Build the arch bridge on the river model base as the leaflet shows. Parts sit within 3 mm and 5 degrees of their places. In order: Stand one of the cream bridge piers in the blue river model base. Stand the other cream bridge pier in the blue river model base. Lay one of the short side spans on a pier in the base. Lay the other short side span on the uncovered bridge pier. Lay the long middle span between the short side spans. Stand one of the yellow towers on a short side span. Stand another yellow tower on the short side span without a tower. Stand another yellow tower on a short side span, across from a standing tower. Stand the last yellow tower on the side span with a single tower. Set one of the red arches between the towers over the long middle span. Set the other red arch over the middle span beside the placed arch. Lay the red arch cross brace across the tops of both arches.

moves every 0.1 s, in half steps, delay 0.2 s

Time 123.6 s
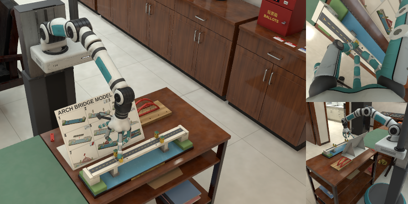C536 R472783566486599493587515546028t500478647i612464630m513518646r487518647l388464630e422684644

R518432586498526494500
R519440588496532493500
R519446590496536493500
R520452592495538491500
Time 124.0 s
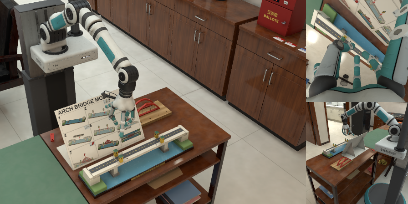C536 R476767583488599493593513534028t500478647i613463629m513518646r487518647l387464629e420667655

R520456592497538490500
R520460594497538490500
R521466596498538492500
R522470598498538492500
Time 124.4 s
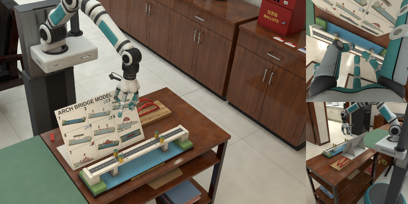C536 R481757602493599492599508507028t500478647i613463629m513518646r487518647l387464629e417654668

R520476599499538490500
R520482599499538490500
R520488599499538490500
R520496600499538490500
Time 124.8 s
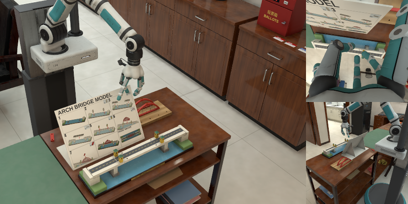C536 R487751626498600490597500475028t500478647i613463629m513518646r487518647l387464629e412644683

R518502601499538490500
R518512601501538489500
R518522599501536489500
R516536593501536489500
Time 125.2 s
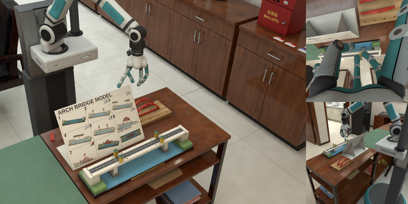C536 R491752645501599489587493452028t500478647i613463629m513518646r487518647l387464629e410641690

R516548587501538489500
R513560582503536491500
R511574576503532491500
R509588564502522493500
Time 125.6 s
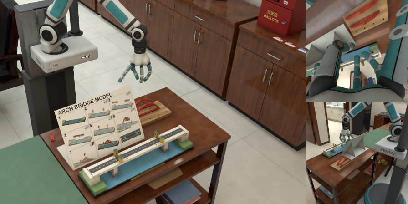C536 R496763667506599488568487428028t500478647i613463629m513518646r487518647l387464629e412641697

R505596551501512496500
R500600535
R499596523
R497576511
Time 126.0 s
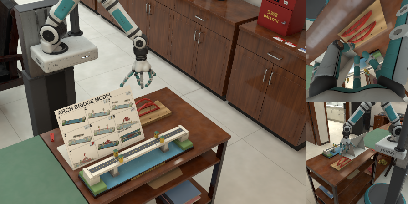C536 R498783678508599488559486421028t500478647i613463629m513518646r487518647l387464629e423647699

R497552505
R496524501
R498506501
hold
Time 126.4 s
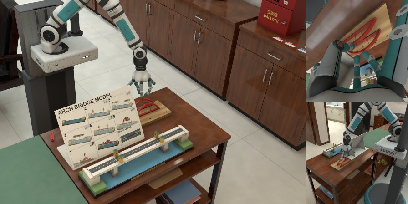C536 R498796680508599488559486421028t500478647i613463629m513518646r487518647l387464629e430653698

hold
R498506501
R499518502
R499530502
R498536501
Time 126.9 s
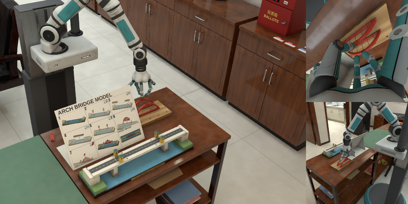C536 R498797680508599488559486421028t500478647i613463629m513518646r487518647l387464629e432654698

R496534501
R496524501
R498510501
R498502501
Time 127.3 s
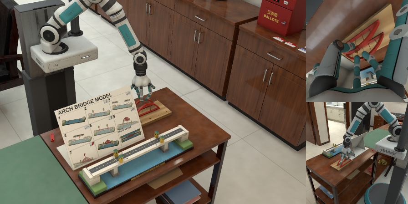C536 R498804680508599488559486421028t500478647i613463629m513518646r487518647l387464629e435658697

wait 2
Rt500502500m500499500r501498500
Rt500505500m498496500r503495500
Rt500505500
Rt500505500m497496500r504495499
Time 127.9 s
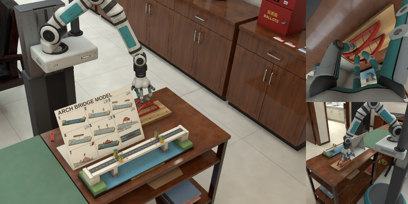C536 R498805680508599488559486421027t500479647i613463629m513518646r487518647l387464629e436659697

Rt500505500m497496500r504495499
Rt500505500m497496500r504495500
Rm497496500r503496500
Rt500500499m497496499r500500499
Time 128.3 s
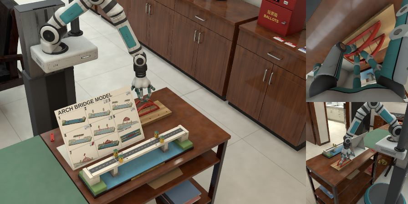C536 R498805680508599488559486421014t500485647i613463629m510513647r492512647l387464629e436659697

Rt500504498m498498499r502496498l500500501
Rt500510495i498501502m496495496r505493495l502500502
Rt500514492i494502505m495492494r507489493l505501505
Rt500515491m494491493r508488492l506502505
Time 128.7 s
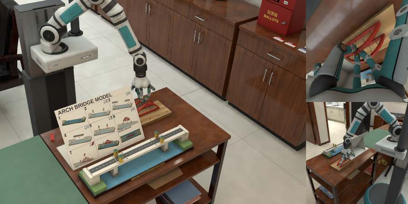C536 R498805680508599488559486421011t500486647i613463629m508511647r492511647l387464629e436659697

R496496499t500514492i494502505r507488493l506502505
R496486499t500513493i494502505m494491494l506502505
R498470501i494502505l506502505
R498450501i494502504l506502504
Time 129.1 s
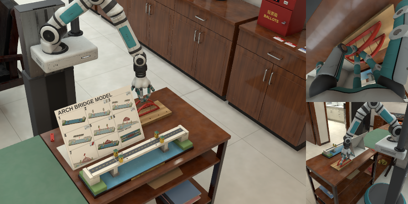C536 R498805680508599488559486421009t500488646i607465634m507511646r494511647l393465634e436659697

R500432500i494502504m495491494l506502504
R503410495t500514492i494502504r506489493l506502504
R508394491i493502504l507502504
R516388483
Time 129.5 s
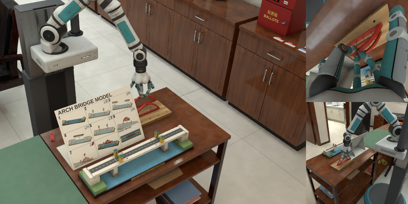C536 R498796680508599488559486421009t500487647i600467639m507510646r494510647l400468639e431653698

R523390472i496502502
R529396460502500501500i496502502l503501502
R536406447
R540422431502500501500i496501502m496492495l503501501
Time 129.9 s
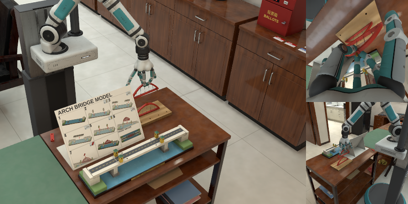C536 R501773676509599488559485421009t500487647i593469643m507510646r494510647l407469643e420645699

R542434418503500503500l501500500
R538452405
R531468396r505488493l501501500
R523484390501500502500
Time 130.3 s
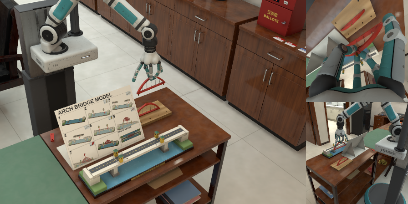C536 R510756662507599491560488421009t500487647i590471645m507510646r494510647l410471645e419645694

R516494388502500501500
R507504387
R501512387500502500500
R493518389501502502500
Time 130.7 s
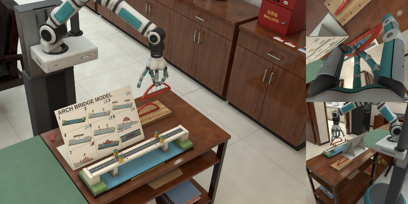C536 R517752636505600493560491420009t500487647i589471645m507510646r493510647l411471645e427655681

R487522391
R481526391500500500500
R475532392
R470536396
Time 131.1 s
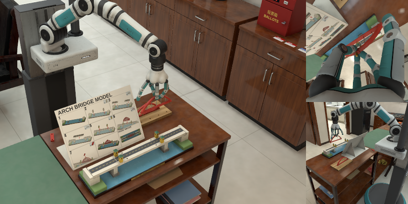C536 R516756615504600494559493420009t500487647i589471645m507510646r493510647l411471645e431663672

R467538399
R464542402
R461548405500500500500
R459554414
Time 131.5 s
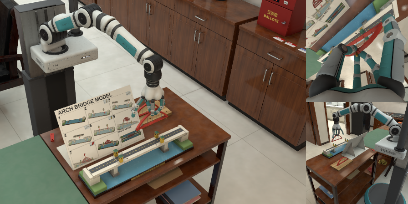C536 R511764593504600494559493420009t500487647i589471645m507510646r493510647l411471645e432675659

R463558428
R474552456
R485542479
R494522494t500515491m497492496r504488493
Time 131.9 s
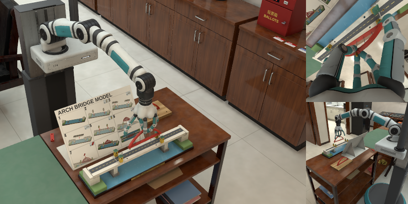C536 R502777573504600495559494420009t500487647i589471645m507510646r493510647l411471645e431692648

R496506499
hold
hold
R498504501499498502500
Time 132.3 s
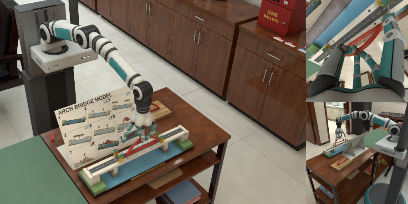C536 R501782571504600494559493420009t500487647i589471645m507510646r493510647l411471645e431694647

R498508501498498507500
R496510501
R496508501
R496506501
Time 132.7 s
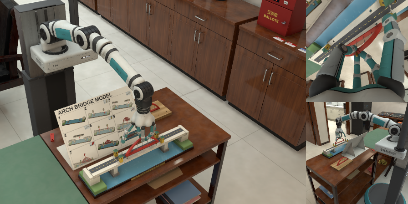C536 R501783571501600494560494420009t500487647i589471645m507510646r493510647l411471645e432697647

R496504501
R496502501
hold
hold
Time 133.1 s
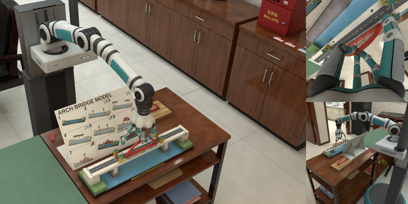C536 R501785571501600494560494420009t500487647i589471645m507510646r493510647l411471645e432697647

hold
R498502501
R498508501
R498510501
R498506501
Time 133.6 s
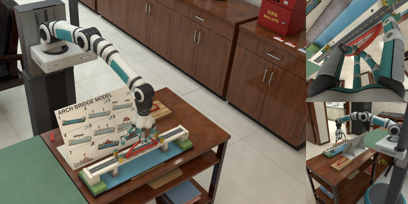C536 R501785571501600493560494420009t500487647i589471645m507510646r493510647l411471645e432698647

hold
R496498501
hold
R496498501
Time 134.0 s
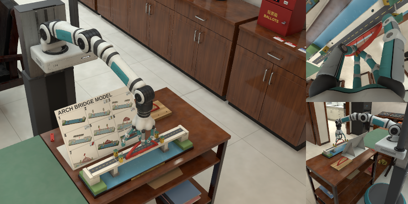C536 R501787571501600493560494420009t500487647i589471645m507510646r493510647l411471645e432699646

Rt500512493m498494497r503491495
Rt500504498m499498499r501497499
Rt500499500m500501500r500501500
hold
Rm501501500r499501500
Rt500500499
Rt500497500m502502500r498502500
Rt500493499i508497496m505506500r495506499l492497496
Rt500492499i513496492m505506500r494507499l485495491
Rt500495500i513496492r496505500l484495491
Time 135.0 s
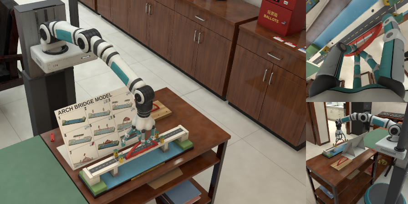C536 R501787571501600493560494420017t500482647i590471645m510514646r491513647l409471644e432699646

Ri513496491m501502500l485495490
Ri511497492l490497492
R496494501t500501500i509497493l495498495
R496478501i506498495l496498496
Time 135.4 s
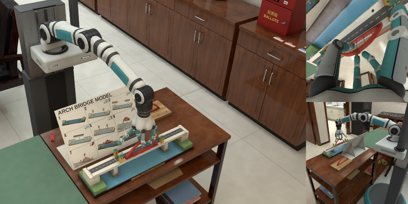C536 R501787571501600493560494420028t500477647i605466636m513518646r487518647l391465633e432699646

R497462503l498499498
R495448516
R492444534l497499497
R491442559
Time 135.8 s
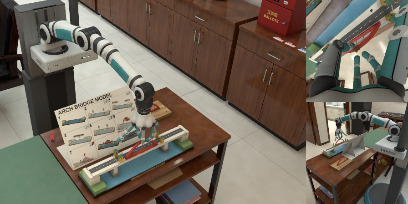C536 R501781572501600493560494420028t500478647i613464629m513518646r487518647l390464632e432694648

R490446583
R488450596
R489454600502500501500l497499497
R491458599
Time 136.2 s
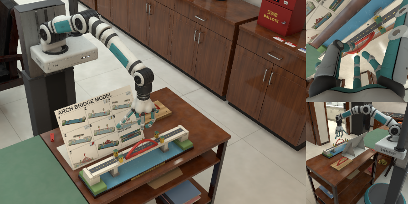C536 R500770588501600493560494420028t500478647i613464629m513518646r487518647l390464632e428673658

R493460600l497499497
R494462602
R496464602504500501500
R498468601
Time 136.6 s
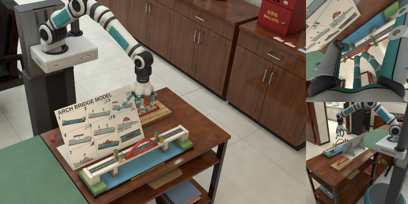C536 R498762610501600494560495420028t500478647i613464629m513518646r487518647l389464631e423658670

R498472603
R501476604
R503480606504500501500
R508490606
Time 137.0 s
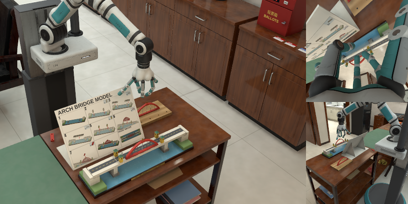C536 R499756632501600495560496420028t500478647i613464629m513518646r487518647l389464631e419649682

R509500606
R512518601
R514538592504500499500
R515564575
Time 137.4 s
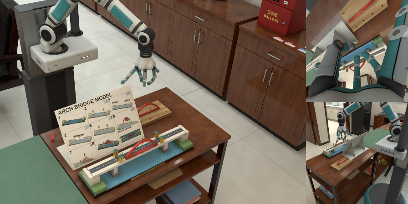C536 R501756651500600496560497420028t500478647i613464629m513518646r487518647l389464631e417646689

R512582559
R508594541504500501500
R504598528
R503598516
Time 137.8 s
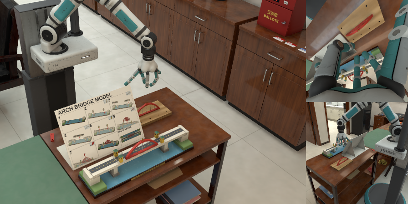C536 R504771667500600498560498420028t500478647i613464629m513518646r487518647l389464631e423648693

R500590508
R499570502
R496546501
R496522501
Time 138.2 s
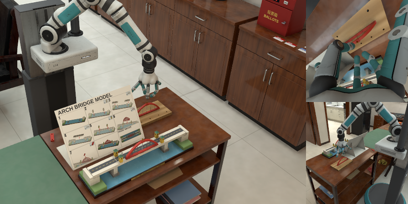C536 R505791670499600499560500420028t500478647i613464629m513518646r487518647l389464631e433657691

hold
hold
hold
R498506501
R498518501
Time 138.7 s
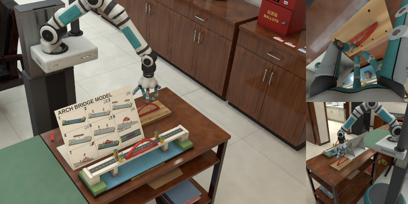C536 R505796670500600499560499420028t500478647i613464629m513518646r487518647l389464631e436660690

R498530501499500498500
R500536500
R498532501
R498524501
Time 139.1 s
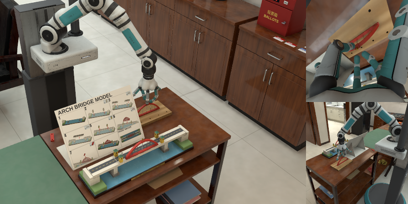C536 R505800670500600499560499420028t500478647i613464629m513518646r487518647l389464631e438662690

R496510501
hold
hold
R498498499
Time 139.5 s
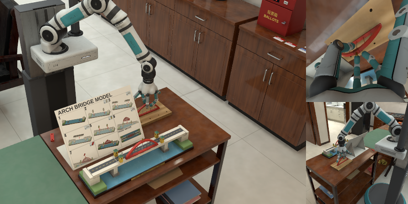C536 R505805670501600499560499420028t500478647i613464629m513518646r487518647l389464631e440665689

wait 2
Rt500504500m499498501r502497500l498500498
Rt500505500m498497501r503496500
Rt500505500m498496500r503495500
Rt500505500m497495500r503495500l498499498
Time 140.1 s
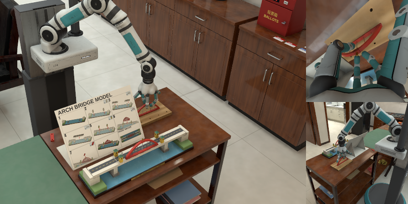C536 R505805670501600499560499420025t500480647i613464629m512517647r488517647l389464631e440666689

Rt500505500m497495500r503495500
Rt500505500m497496500r504495500
Rt500506499m496495499r504495499
Rt500502499m498498499r502498499
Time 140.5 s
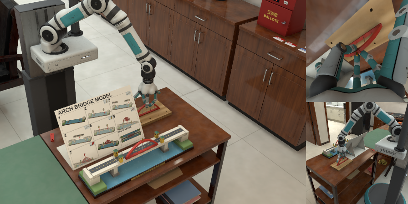C536 R505805670501600499560499420015t500485647i613464629m510513647r491512647l389464631e440666689

R498498501t500506496i499500501m496495497r504494496l500500499
Rt500511493i496501503m494492494r506491493l503501502
Rt500515491i493502506m493490493r507489492l506502505
Rt500514492l506502505
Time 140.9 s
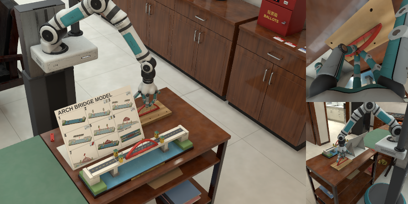C536 R505805670501600499560499420010t500487647i612464630m508511647r493511647l390464632e440666689

R498492501i494502505l504501503
R498480501i494502505l502501502
R496464501i494502505r506489493l501500501
R496448501i494502504m495490494
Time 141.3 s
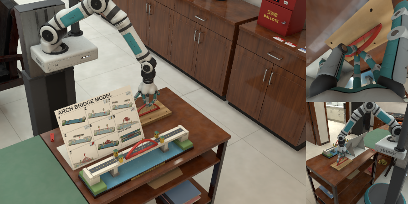C536 R506805670501600499560499420009t500488647i605466636m507511647r493510647l399467639e440665689

R498426499i497501502l501500500
R499406496
R502394493i498501501r505489493
R505390488
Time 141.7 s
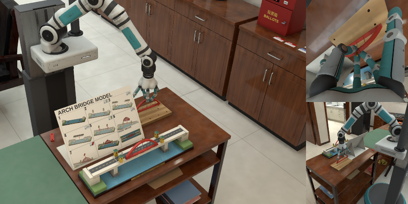C536 R506792670501600499560499420009t500487647i599468641m507510647r493510647l402468641e433657691

R509390483
R511392476i497501502
R514396464
R517404453
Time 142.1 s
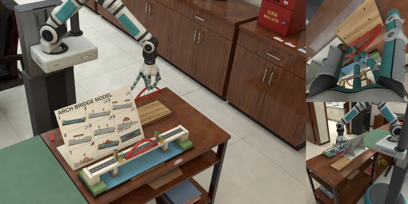C536 R507772667501600499560498420009t500487647i597469642m507510647r493510647l405469643e426650692

R518416436
R518432421
R514452408
R508474397
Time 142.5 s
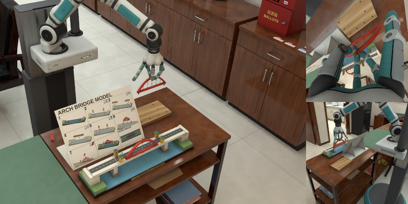C536 R511752657501600499560499420009t500487647i594470643m507510647r493510647l405469643e422648690

R501494393
R492510394
R485522396
R479530398m496489494r504488494
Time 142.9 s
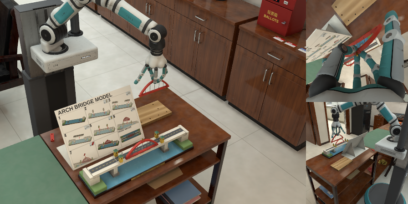C536 R513746633500600499560499420009t500487647i594470643m507510647r493510647l405469643e427656678

R476536401
R471542404
R466546408
R462548411
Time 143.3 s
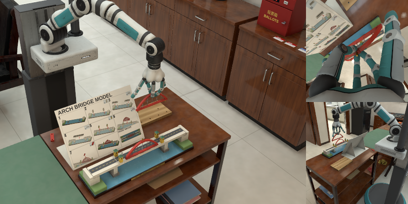C536 R510753611500600500560499420009t500487647i594470643m507510646r493510647l405469643e429665667

R459552414
R456558419
R457564427
R460568439
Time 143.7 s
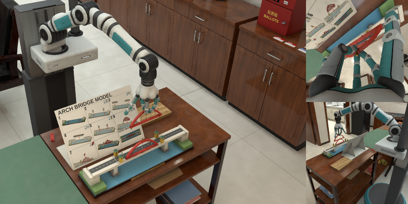C536 R502764592500600500560499420009t500487647i594470643m507510646r493510647l405469643e429674657

R470562457
R480550477
R491532492
hold
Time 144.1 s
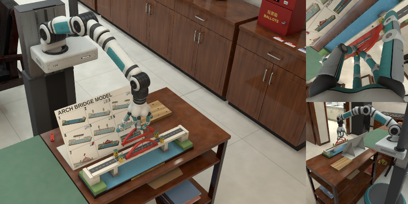C536 R495777581500600500560499420009t500487647i594470643m507510646r493510647l405469643e428681651

hold
hold
hold
R498504499501500502500m497490494r503488493
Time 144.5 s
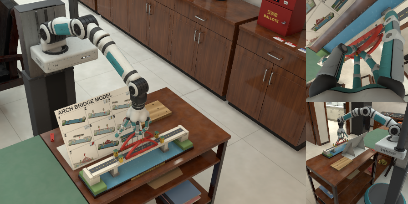C536 R495782580500600499560499420009t500487647i594470643m507510646r493510647l405469643e428683650

R498510499
R496512501501498502500
R496508501
R496504501500500500500
